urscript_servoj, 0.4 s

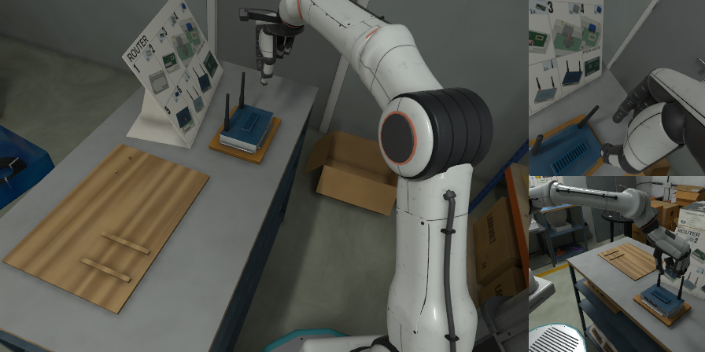R joints 78 28 68 -17 54 -5, 238 -733 210, 4 -1 -100, 10 -100 2, 24, tips 21 35 177, 22 99 178, 9 61 105, -14 57 94, -30 55 84. Torso joints 438. Camera 360 102 726, -14 -66 -74, -99 8 11
servoj([1.3527, 0.4883, 1.1874, -0.3029, 0.9364, -0.0895])
rq_move(210)
set_thumb([0.021, 0.035, 0.177])
set_index([0.022, 0.099, 0.178])
set_middle([0.009, 0.061, 0.105])
set_ring([-0.014, 0.057, 0.094])
set_little([-0.030, 0.055, 0.084])
set_torso([0.438])

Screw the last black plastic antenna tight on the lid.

servoj([1.3298, 0.4478, 1.1755, -0.3792, 1.0191, -0.0927])
rq_move(211)
set_index([0.022, 0.097, 0.178])
set_middle([0.009, 0.062, 0.105])
set_ring([-0.014, 0.057, 0.093])
set_little([-0.030, 0.055, 0.085])
